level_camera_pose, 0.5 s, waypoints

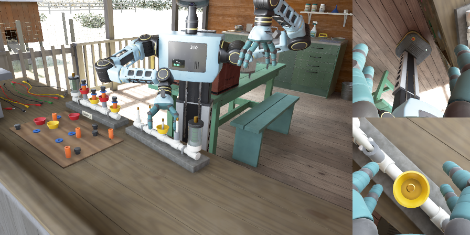R -44 480 1007, -2 76 -65, -100 0 2, 85, tips 18 -51 131, 19 50 131, -19 52 131, -19 -52 131. L 312 211 1017, 0 100 0, -93 0 -38, 112, tips 19 66 131, 19 -66 131, -19 -66 131, -19 66 131. Base. Camera 1465, 1 40 92, 100 -3 0
R489620502498576435400500502085t500500500i500500500m500500500r500500500 L578553504500600500407500462112t500500500i500500500m500500500r500500500 B500500500

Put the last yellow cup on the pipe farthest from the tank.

R487612501497576435400500505087t500498500i500502500m500500501
